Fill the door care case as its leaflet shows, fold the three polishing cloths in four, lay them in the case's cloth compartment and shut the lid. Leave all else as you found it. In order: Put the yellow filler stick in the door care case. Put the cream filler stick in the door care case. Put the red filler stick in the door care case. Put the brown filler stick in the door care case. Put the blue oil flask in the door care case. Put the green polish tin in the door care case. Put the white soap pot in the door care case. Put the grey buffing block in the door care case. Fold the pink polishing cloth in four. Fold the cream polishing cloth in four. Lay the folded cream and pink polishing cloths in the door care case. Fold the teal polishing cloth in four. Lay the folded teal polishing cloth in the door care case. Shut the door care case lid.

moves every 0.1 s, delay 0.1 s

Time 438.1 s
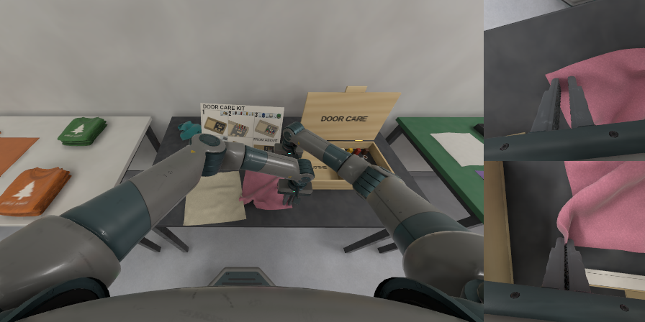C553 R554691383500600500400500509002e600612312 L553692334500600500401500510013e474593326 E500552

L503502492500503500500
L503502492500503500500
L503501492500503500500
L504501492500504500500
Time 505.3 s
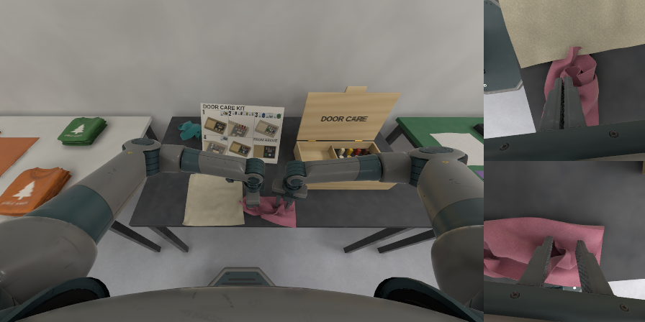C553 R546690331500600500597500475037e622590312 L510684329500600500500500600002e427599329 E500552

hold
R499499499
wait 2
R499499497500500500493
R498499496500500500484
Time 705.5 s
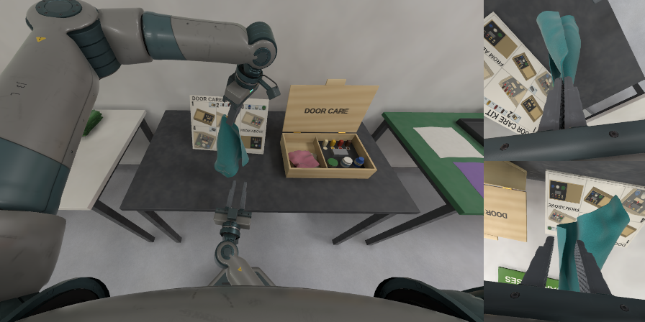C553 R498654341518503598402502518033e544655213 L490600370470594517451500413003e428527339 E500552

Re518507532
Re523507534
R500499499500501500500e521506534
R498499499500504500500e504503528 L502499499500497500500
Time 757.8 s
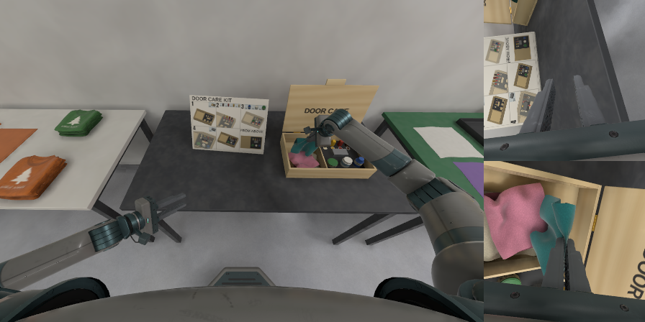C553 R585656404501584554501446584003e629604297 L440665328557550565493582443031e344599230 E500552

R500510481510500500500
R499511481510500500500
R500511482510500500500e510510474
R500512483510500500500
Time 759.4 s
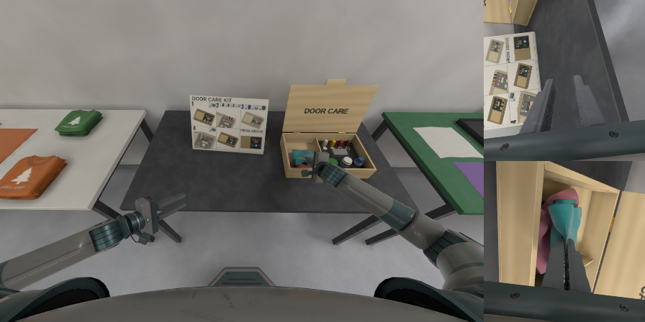C552 R585674388501562578501422562003e635621268 L440666328557550565493582443031e344599231 E500552

hold
hold
hold
hold
R500499497498500500500
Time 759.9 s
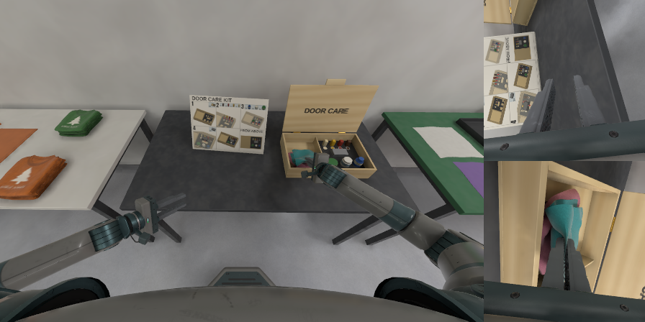C552 R585675388501561579501421561003e635620268 L440665328557550565493582443031e344599231 E500552

R500500495496500500500
R500500493494500500500
R500501492493500500510
R500499495494500500506
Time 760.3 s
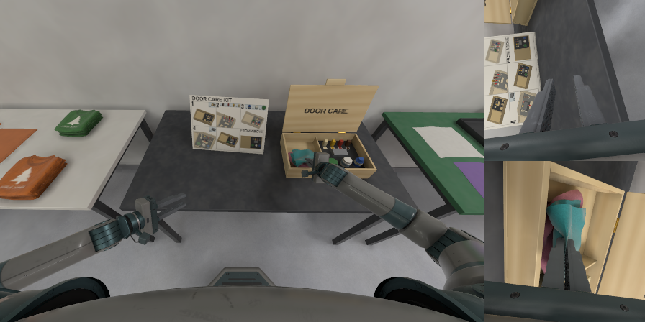C552 R585675386501565576501424565003e636619269 L440665328557550565493582443031e344599231 E500552

R501497498496500500510
R500496501
R500496502500500500508
R500496502
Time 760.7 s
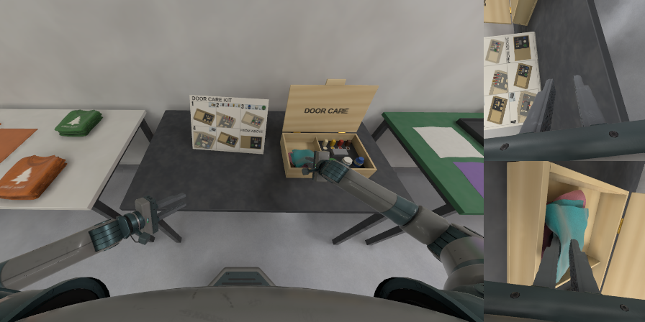C552 R585674386501569573501427569024e636617270 L440665328557550565493582443031e344599231 E500552

R501495501
R501492497
R500490493
R500489489
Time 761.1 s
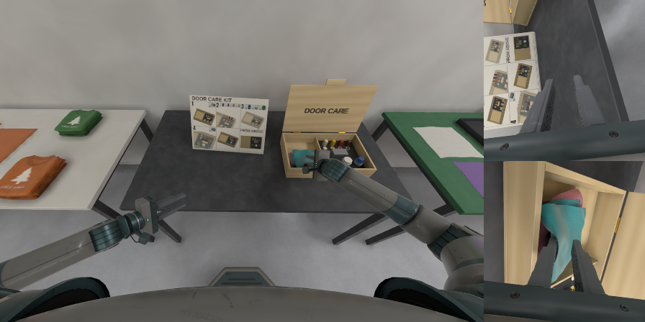C552 R585673386501568573501427568024e637617271 L440665328557550565493582443031e344599231 E500552

R500488487500500500503
R501487486
R500487486
R499487485
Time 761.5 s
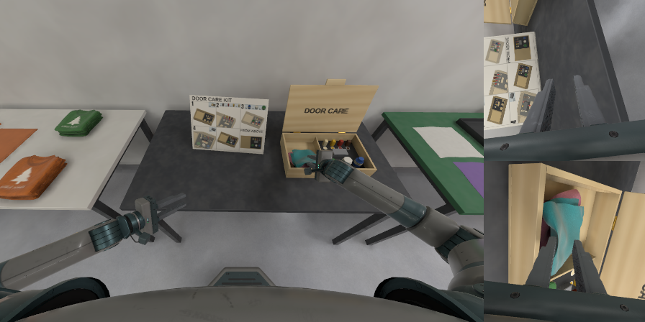C552 R585669382501568573501427568027e639615269 L440665328557550565493582443031e344599231 E500552

R500486484e510490495
R500484484e511489494
R500481483500500500503
R500477482
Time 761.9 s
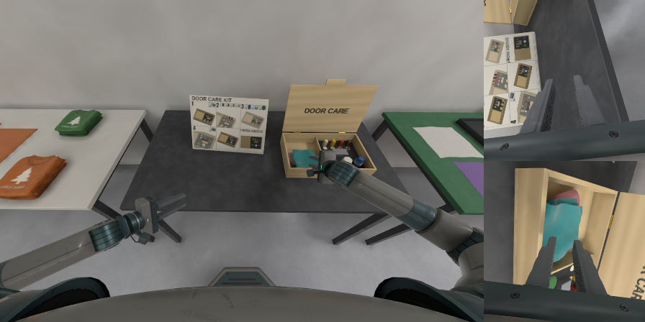C552 R584664377501568573501427568028e642613267 L440665328557550565493582443031e344599231 E500552

R500474482
R500474483
R501478486
R500486491
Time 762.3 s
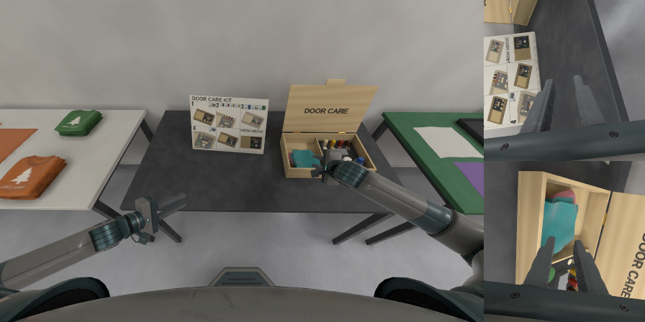C552 R584656371501568573501427568030e645609264 L440666328557550565493582443031e344599231 E500552

hold
R500497498
hold
hold
hold
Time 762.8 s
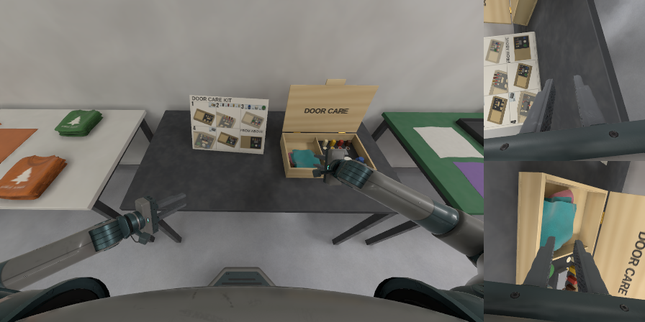C552 R584653370501568573501427568030e647607264 L440666328557550565493582443031e344599231 E500552

R501497500
R502494503500500501503
R506485509
R509475516499500500504e505485514
R513465523e506479519
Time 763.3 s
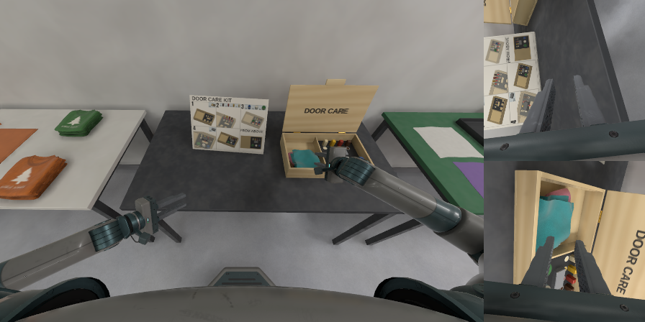C552 R586651372501568573501427568037e647606264 L440666328557550565493582443031e344599231 E500552

R516458528498499500504
R518453532
R519451533498500500503
R518451532
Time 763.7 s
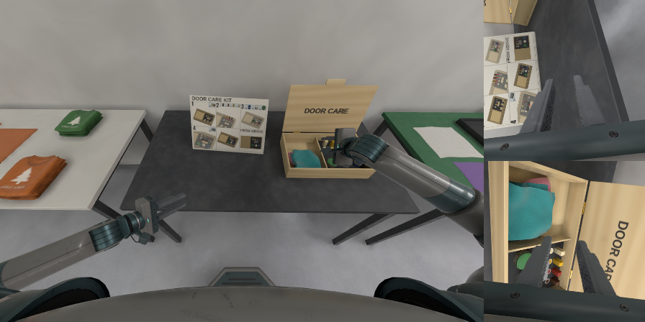C552 R591637382500570572501428570044e649599271 L440666328557550565493582443031e344599231 E500552

R518450533499500500504
R519451533499500500500
R519452534499500500503e496478527
R519457537499500500500e492481529
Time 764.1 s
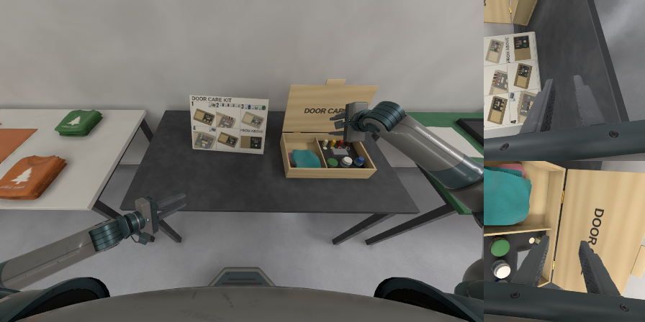C552 R597621393501571570501430571051e648592280 L440666328557550565493582443031e344599231 E500552

R518463542
R517472547
R516478552500500500504
R516482555
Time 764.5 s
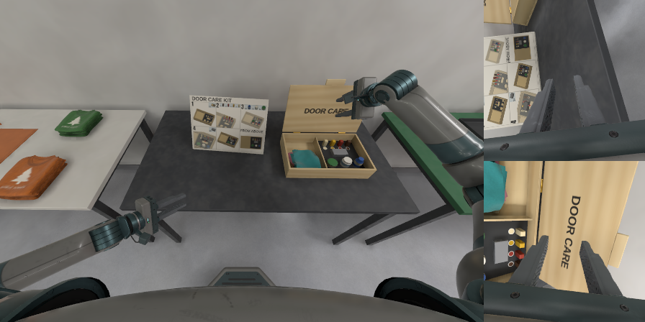C552 R603609408500572569501431572055e645587290 L440666328557550565493582443031e344599231 E500552

R516484556
R516485556e471487540
R515486555501501500503e470483540
R514487550
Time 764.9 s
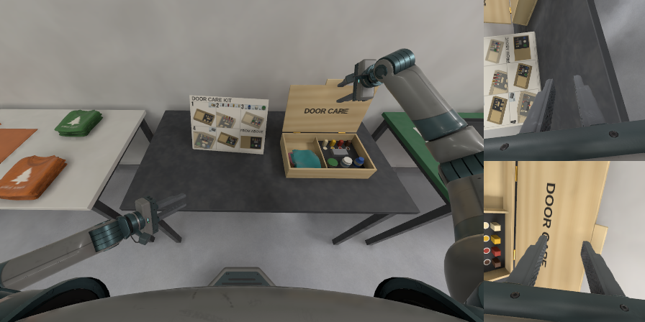C553 R609604428499572569501431572058e636584303 L440666328557550565493582443031e344599230 E500552

R512489542
R508492528501500499500
R505495516
R503497507
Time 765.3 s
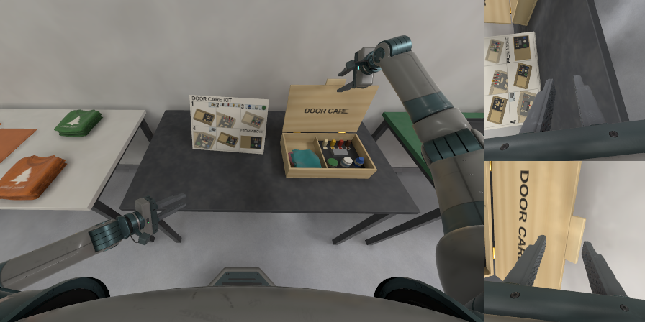C553 R612601441500572569501431572058e627578314 L440666327557550565493582443031e344599230 E500552

hold
hold
hold
hold
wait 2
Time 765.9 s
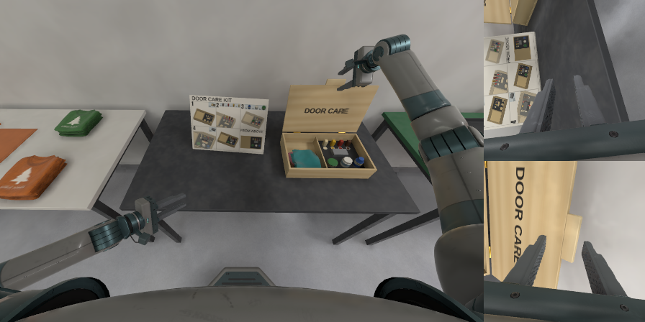C553 R613600443500572569501431572058e625577315 L440665328557550565493582443031e344599230 E500552

R501499498
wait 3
R500501500
R500503503
R500507507
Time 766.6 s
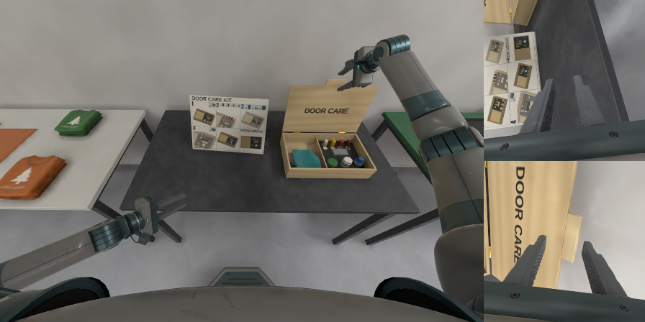C553 R613601443500572569501431572058e626577315 L440665328557550565493582443031e344599230 E500552

R500510510
R500512512500501500500
R500513513
R500512513
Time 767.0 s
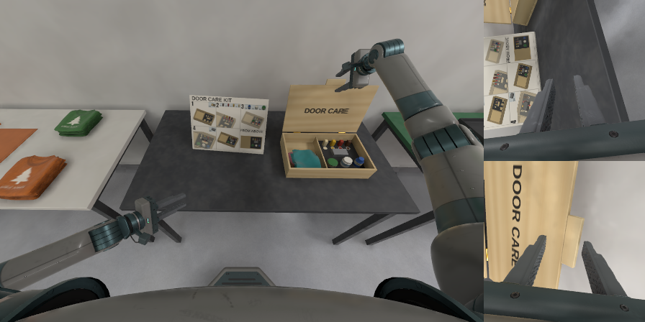C553 R613604447500572569501431572058e623578317 L440665328557550565493582443031e344599230 E500552

R500512513
R500509510
R501506507
hold
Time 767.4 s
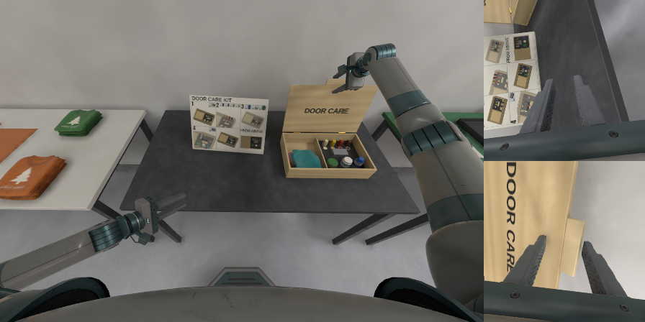C553 R613609451500572569501431572058e618578321 L440666327557550565493582443031e344599230 E500552

hold
R500499499
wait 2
R500498495500500499497
R500496491500500499494
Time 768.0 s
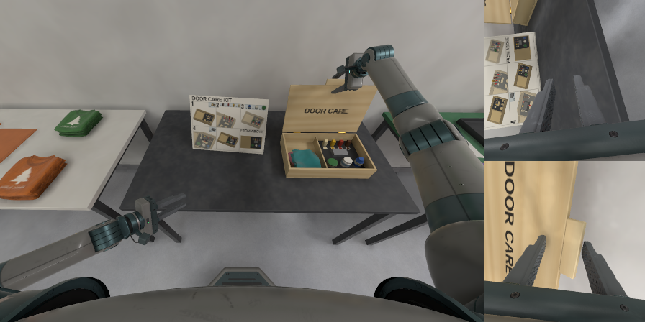C553 R613609452501572569501431572058e617578321 L440665327557550565493582443031e344599230 E500552

R501494485
R501494480500500500494
R500494477
R500496476500500500494
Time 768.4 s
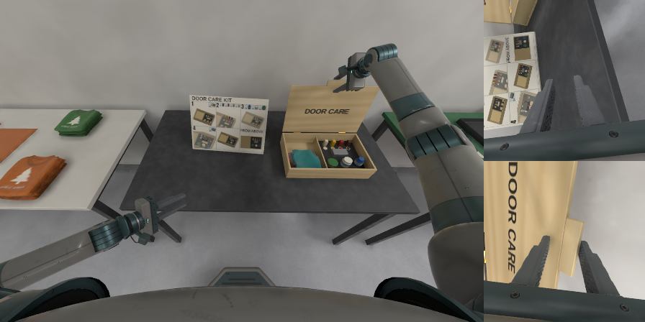C553 R613607447501572570501430572046e620579318 L440665327557550565493582443031e344599230 E500552

R500497476
R500499476500500500496e517504485
R500499476
R500500476
